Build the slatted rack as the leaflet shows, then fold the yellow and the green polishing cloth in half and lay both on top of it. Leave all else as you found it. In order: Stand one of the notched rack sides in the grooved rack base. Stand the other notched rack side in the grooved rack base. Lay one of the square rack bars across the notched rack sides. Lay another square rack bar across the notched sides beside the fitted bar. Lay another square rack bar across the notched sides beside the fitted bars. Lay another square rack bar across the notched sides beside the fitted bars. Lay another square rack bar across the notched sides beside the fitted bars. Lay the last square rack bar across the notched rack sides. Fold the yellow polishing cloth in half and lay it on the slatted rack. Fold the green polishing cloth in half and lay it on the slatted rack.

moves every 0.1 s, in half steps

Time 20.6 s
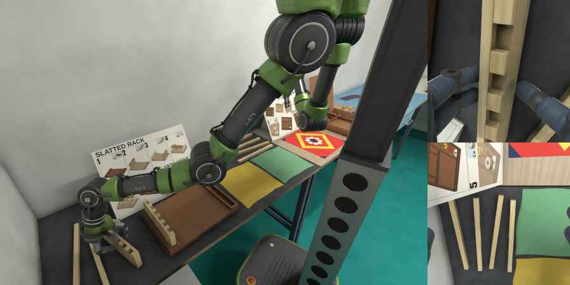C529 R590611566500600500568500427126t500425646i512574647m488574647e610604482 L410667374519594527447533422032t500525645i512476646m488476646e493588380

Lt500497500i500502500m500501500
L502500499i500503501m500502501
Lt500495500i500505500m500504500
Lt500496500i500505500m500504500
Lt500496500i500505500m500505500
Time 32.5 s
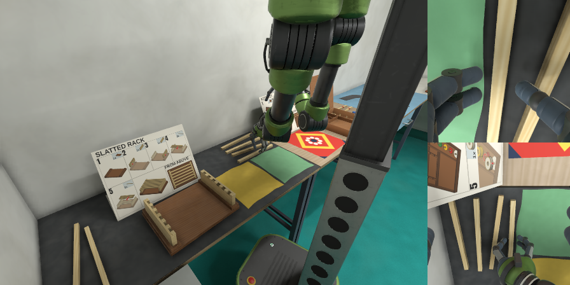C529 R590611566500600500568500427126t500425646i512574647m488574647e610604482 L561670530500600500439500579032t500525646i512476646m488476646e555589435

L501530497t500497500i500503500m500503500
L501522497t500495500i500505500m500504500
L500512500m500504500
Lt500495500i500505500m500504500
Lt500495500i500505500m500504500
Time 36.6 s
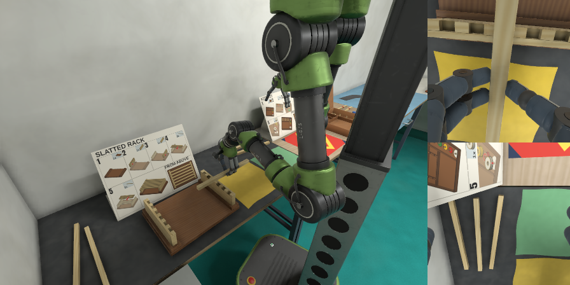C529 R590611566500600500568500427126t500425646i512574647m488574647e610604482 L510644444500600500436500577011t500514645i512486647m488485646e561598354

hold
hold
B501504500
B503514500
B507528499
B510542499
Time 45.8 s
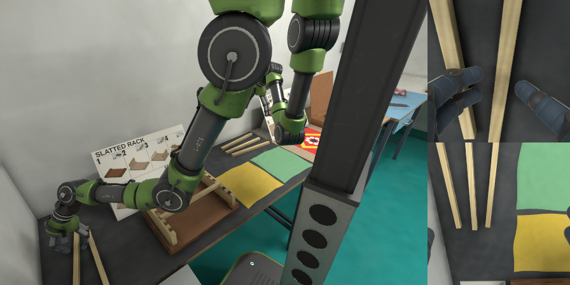C529 R555611537500600500568500427126t500425646i512574647m488574647e575604453 L373670371500600500413500451031t500525646i512476647m488476646e471596363

hold
L502500499
L498502501500502500500
L494510505500504500500
L490520507t500498499i500502499m500501500
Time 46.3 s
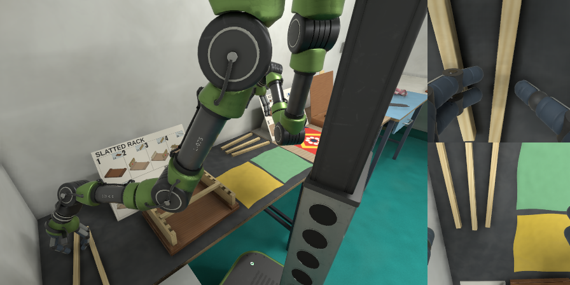C529 R555611537500600500568500427126t500425646i512574647m488574647e575604453 L373671371500600500413500451031t500525646i512476647m488476646e471596363

L492528506t500494498i500505498m500503499
L496528502500502500500t500495500i500506500m500505500
Li500504500
Lt500497501i500503501m500504501
Lt500496500i500504500m500504500
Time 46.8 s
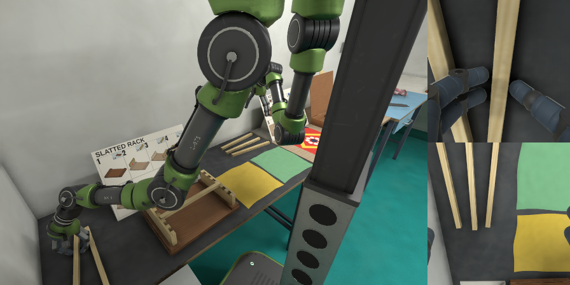C529 R555611537500600500568500427126t500425646i512574647m488574647e575604453 L372675372501600500412500453021t500519645i512482646m488481646e468595364

Lt500495500i500504500m500505500
Lt500495500i500505500m500505500
Lt500495500i500505500m500505500
Lt500501500i500499500m500502500
Lt500495498i500503499m500503499
Lt500490496i500507497m500507497
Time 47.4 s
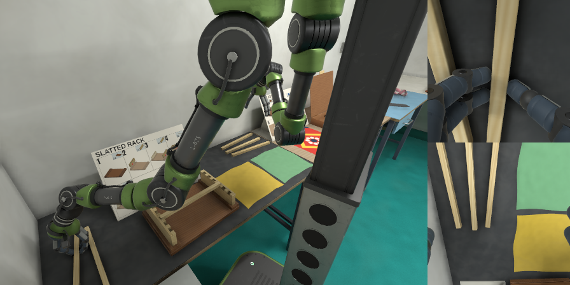C529 R555611537500600500568500427126t500425646i512574647m488574647e575604453 L372675372500600500412500453014t500516646i512485647m488485647e468595364

Lt500486494i500510496m500509496
Li500510496m500509496
L500486500i500511496m500510496
L500458500
L500422500
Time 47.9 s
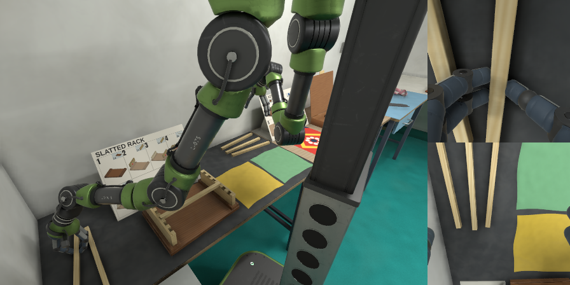C529 R555611537500600500568500427126t500425646i512574647m488574647e575604453 L371674372500600500412500452011t500514645i512486646m488486646e469595364

L502384499
L510360502500502500500
L525348506500508500500
L556362516500518500500
L592394528500532500500
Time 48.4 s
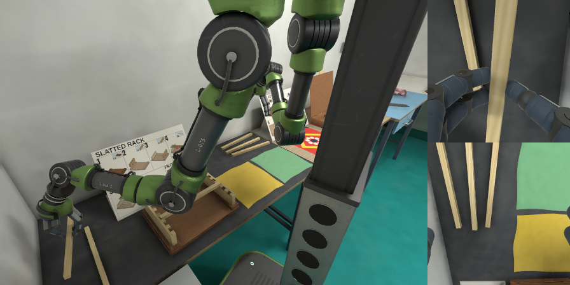C529 R555611537500600500568500427126t500425646i512574647m488574647e575604453 L373652372500600500411500454011t500514645i512486646m488486646e475598363

L626432540500544500500
L646464546500552500500
L657484550501554497500
L659494551501556497500
L659500551501556497500
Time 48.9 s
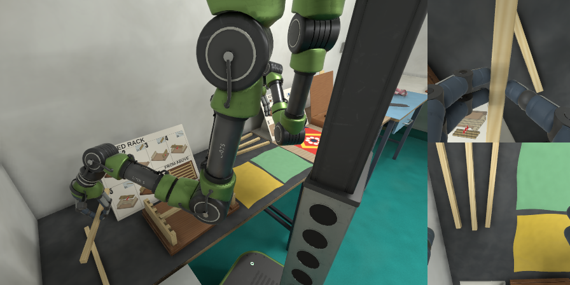C529 R555611537500600500568500427126t500425646i512574647m488574647e575604453 L400640382500600500401500486011t500514645i512486646m488486646e498604359

L659502551500556500500
L659502551500556500500
L659500551502556499500
L659500551501556497500
L657500551501556497500
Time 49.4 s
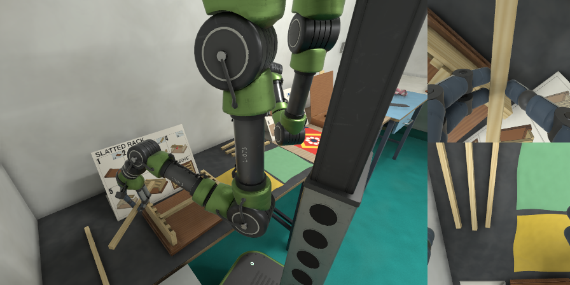C529 R555611537500600500568500427126t500425646i512574647m488574647e575604453 L427640391499600500402499519011t500514645i512486646m488486646e523603349

L657502551501556497500
L657502551502556499500
L659502551502556499500
L659500551502556499500
L653508547501554497500
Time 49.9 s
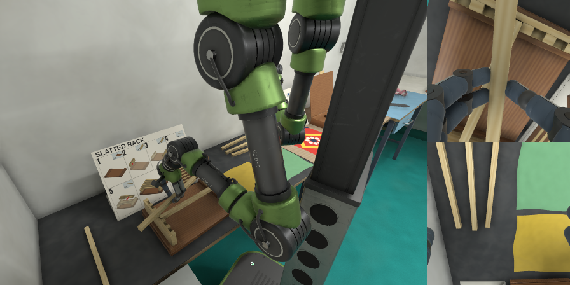C529 R555611537500600500568500427126t500425646i512574647m488574647e575604453 L458640401499600500416500554011t500514645i512486646m488486646e533597329

L641524544501550497500
L615542536501542497500
L579558523
L543558513502516499500
L520542504
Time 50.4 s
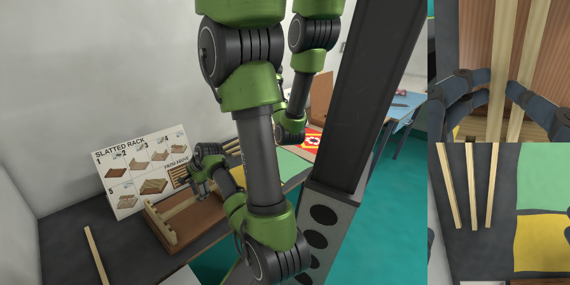C529 R555611537500600500568500427126t500425646i512574647m488574647e575604453 L481646409500600499434500575011t500514645i512486646m488486646e525594316

hold
hold
hold
hold
hold
L498502501494498501500
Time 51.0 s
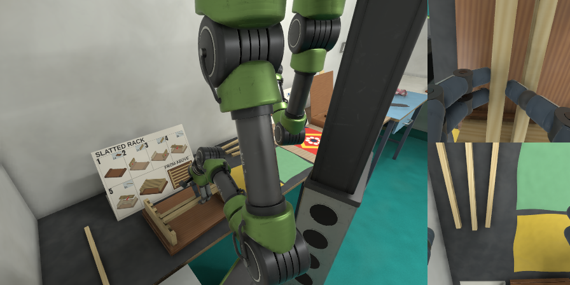C529 R555611537500600500568500427126t500425646i512574647m488574647e575604453 L482650409500600500436500577011t500514645i512486646m488486646e525594315

L495506504487498501500
L496510506485498500500t500489496m500511496
L497512503
L500514500494500501500
L504514498
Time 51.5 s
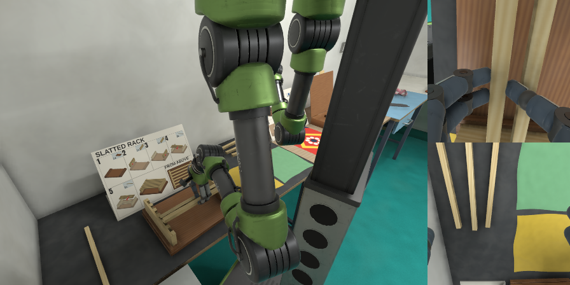C529 R555611537500600500568500427126t500425646i512574647m488574647e575604453 L481652410500600493435505576011t500514645i512486646m488486646e522596319

L504510500502502499500
L506508504503500497500
L504508500505500496500
L502510499505498496500
L501510497505500496500
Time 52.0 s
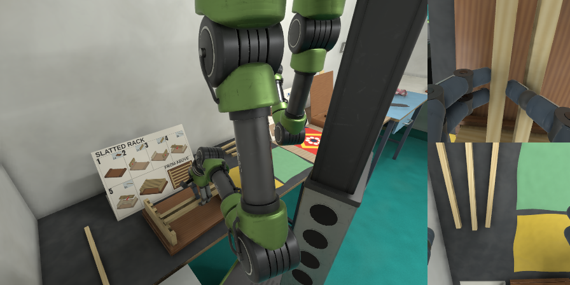C529 R555611537500600500568500427126t500425646i512574647m488574647e575604453 L482654410501600494435505576011t500514645i512486646m488486646e522596319

L498510496
hold
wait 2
L500500500
hold
hold
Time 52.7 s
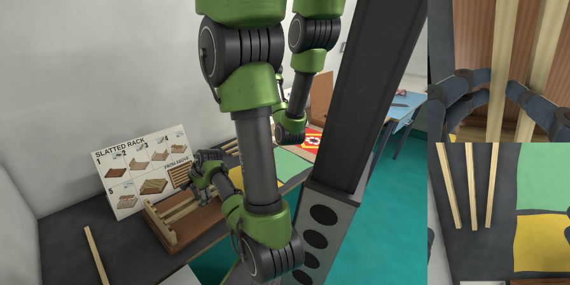C529 R555611537500600500568500427126t500425646i512574647m488574647e575604453 L482655410502600496435504576011t500514645i512486646m488486646e524595319

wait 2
Lt500495498i500506498m500506498
L499502498t500500499i500501500m500501500
Lt500502500i500498500m500498500
Lt500503500i500497500m500497500
Lt500504501i500496500m500496500
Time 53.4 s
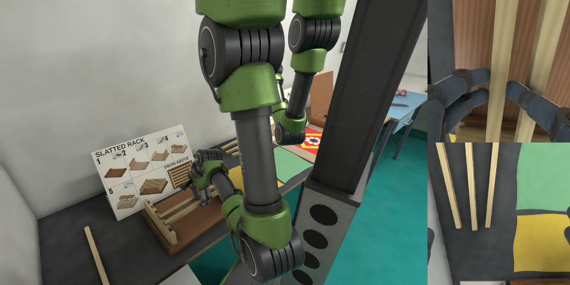C529 R555611537500600500568500427126t500425646i512574647m488574647e575604453 L482655410502600496435504576013t500514644i512484647m488484647e524595319

hold
Lt500505501i500498500m500498500
Lt500506501
Lt500507501
Lt500507502
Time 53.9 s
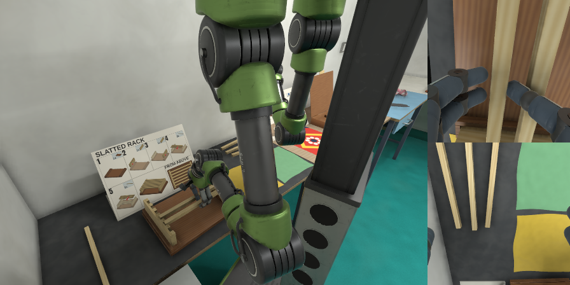C529 R555611537500600500568500427126t500425646i512574647m488574647e575604453 L482655410502600496435504576017t500515644i512481647m488481647e524595318

L498488501t500507502
L496462500t500508502
L480434494500490500500
L452414482500478500500
L421418466500462500500t500505500i500495500m500495500
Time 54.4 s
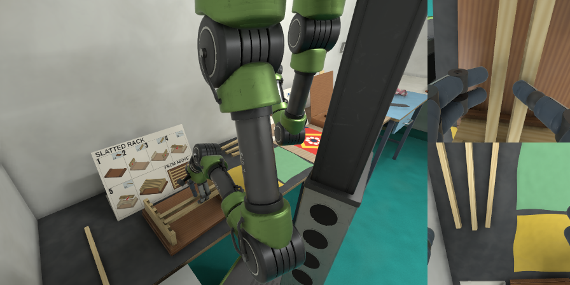C529 R555611537500600500568500427126t500425646i512574647m488574647e575604453 L481650410502600496434504575025t500523646i512481647m488481647e525596320

L390442451500448500500t500502500
L371468442501438502500
L357488437499432503500
L354496435499430503500
L351500434499428503500
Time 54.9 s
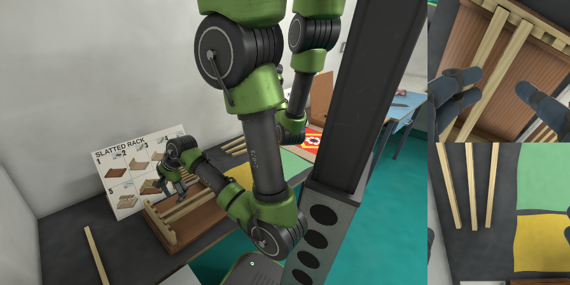C529 R555611537500600500568500427126t500425646i512574647m488574647e575604453 L456640400504600498410504542032t500525646i512476647m488476647e531599335

L349500434500428504500
L351500434500428504500
L351500434500430504500
L352500435499430503500
L352500435497430503500
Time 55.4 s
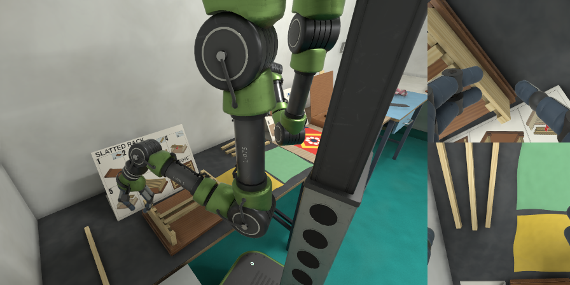C529 R555611537500600500568500427126t500425646i512574647m488574647e575604453 L430640389503600500400503501032t500525646i512476647m488476647e519604351

L350500436497428503500
L352504435497428503500
L353510437498430505500
L366534442497436503500
L385568451497446503500
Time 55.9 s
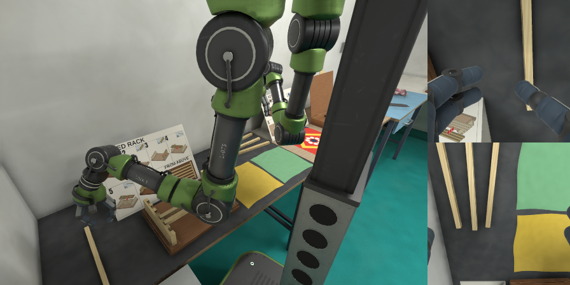C529 R555611537500600500568500427126t500425646i512574647m488574647e575604453 L402642377502600500410502456032t500525646i512476647m488476647e495603360

L418604465499460503500
L453630479
L480632489
L497616497
L503584501
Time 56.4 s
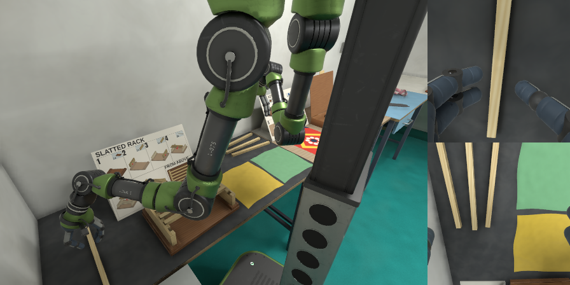C529 R555611537500600500568500427126t500425646i512574647m488574647e575604453 L388662371501600500422501437032t500525646i512476647m488476647e485601362

L504548500
hold
L502506499
hold
hold
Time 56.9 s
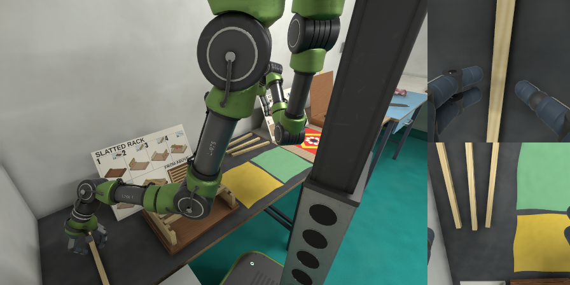C529 R555611537500600500568500427126t500425646i512574647m488574647e575604453 L388670371500600500422500437032t500525646i512476647m488476647e485601362

hold
L503510501
L501520502t500499500i500501500m500501500
L501528502t500495499i500504499m500504499
L500526500t500499500i500501500m500501500
L502520499t500496499i500503499m500503499
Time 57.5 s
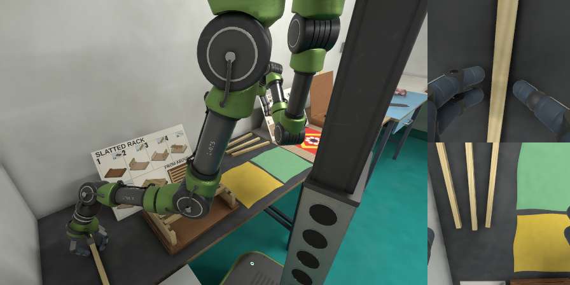C529 R555611537500600500568500427126t500425646i512574647m488574647e575604453 L388673371501600500422500437028t500523645i512478647m488478646e484601362

L502510499499500503500t500501500i500501500m500501500
hold
Lt500497500i500503500m500503500
L502498499500500500500t500496500i500504500m500504500
Li500504500m500504500
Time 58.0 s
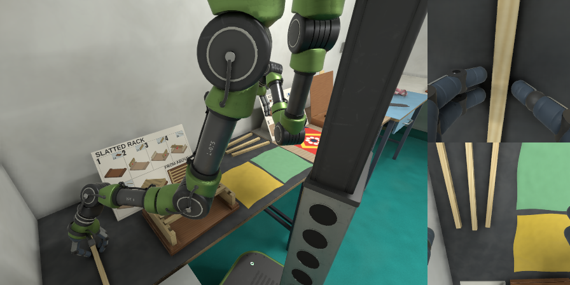C529 R555611537500600500568500427126t500425646i512574647m488574647e575604453 L388675371499600500422499437024t500521645i512480646m488480646e484601362

Lt500496500i500504500m500504500
Lt500496500i500504500m500504500
Lt500496500i500504500m500504500
Lt500496500i500504500m500504500
Lt500501500i500499500m500499500
Lt500496498i500503499m500503499
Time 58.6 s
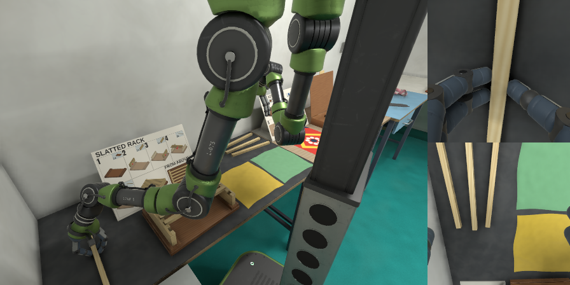C529 R555611537500600500568500427126t500425646i512574647m488574647e575604453 L388675371500600500422500437014t500516646i512485647m488485647e484601362

Lt500491496i500507497m500507497
L501496497t500487494i500510496m500510496
L502478499t500489495
L502452499t500489496
L511420504500504500500
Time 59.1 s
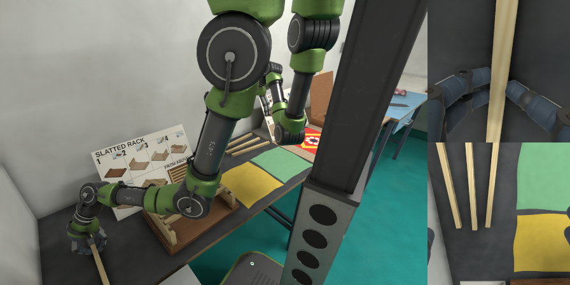C529 R555611537500600500568500427126t500425646i512574647m488574647e575604453 L389673371500600500422500437011t500514644i512486646m488486646e485601362

L526398510500510500500
L556402523500522500500
L584418534500534500500
L609448543500546500500
L621472548500552500500
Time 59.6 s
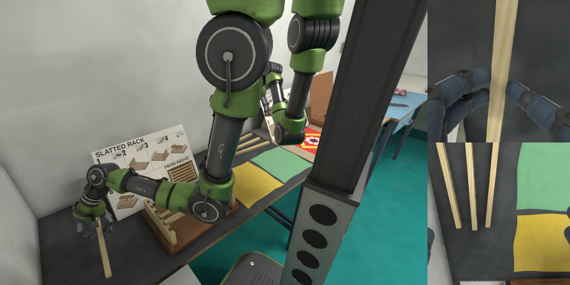C529 R555611537500600500568500427126t500425646i512574647m488574647e575604453 L399656376499600499413499450011t500514644i512486646m488486646e497604359

L621496548500552500500
L610512544499546498500
L580530532501534497500
L548538518
L521532508502510499500
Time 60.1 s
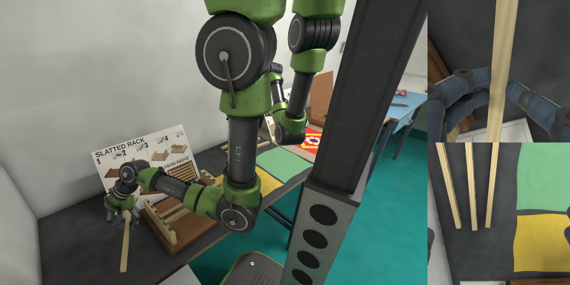C529 R555611537500600500568500427126t500425646i512574647m488574647e575604453 L418659384500600499403500476011t500514644i512486646m488486646e514604354

L510520502
hold
hold
L501500497
hold
L499498498
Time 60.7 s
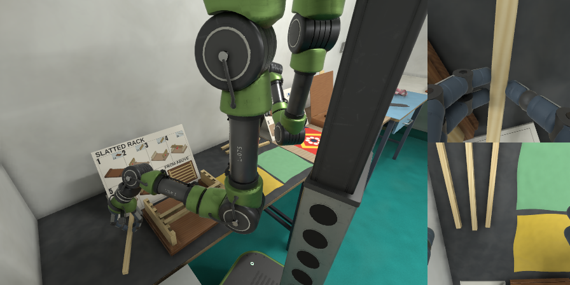C529 R555611537500600500568500427126t500425646i512574647m488574647e575604453 L419661384500600500403500478011t500514644i512486646m488486646e515604353

R501490497e500492500 L499490498e498492501
R501478497e500478500 L502478499e498478501
R502458499e500460500 L502460499e500462500
R502442499e500448504 L502442499e500448500
R502430499e499442507 L501430497e500442500
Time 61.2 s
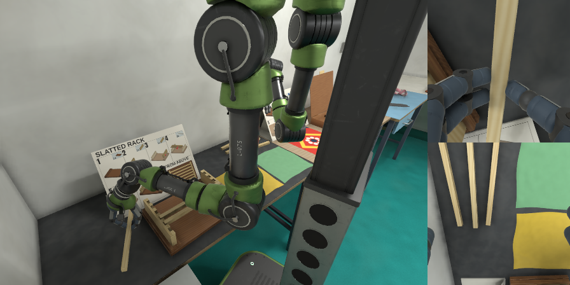C529 R555606537500600500568500427126t500425646i512574647m488574647e575599453 L419656384500600500403500478011t500514644i512486646m488486646e515600353

R501430497e499440507 L501428497e498440501
R501434497e500440504 L501434497e498442501
R501440497e501442502 L502440499e498442501
R502442499e500442500 L500444500e498442501
R502440499e500442500 L500440500t500491496i500510496e498442501
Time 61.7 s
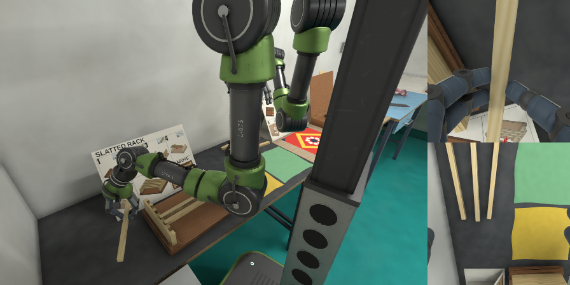C529 R555594537500600500568500427126t500425646i512574647m488574647e574588454 L419644384500600500403500478011t500514644i512486646m488486646e515588353

R502442499e500442500 L502442499e498442501
R501440497e500442500 L501440497e500442500
R501446497e500442496 L501446497e500442500
R501458497e500446491 L501458497e498446501
L502474499
